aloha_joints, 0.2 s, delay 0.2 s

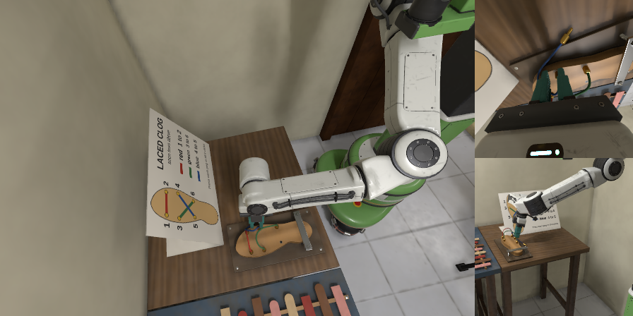R joints -83 63 97 84 -50 -81 -89, 732 316 67, 3 24 -97, -99 15 0, 18. Torso joints 559. Base. Camera 772 520 790, -2 -53 -85, -98 16 -7
[-1.441, 1.105, 1.699, 1.471, -0.866, -1.407, -1.559, 0.19, 0.559, 0.000, 0.000, 0.000]

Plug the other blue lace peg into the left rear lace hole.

[-1.510, 1.103, 1.746, 1.634, -0.861, -1.441, -1.556, 0.28, 0.560, 0.000, 0.000, 0.000]
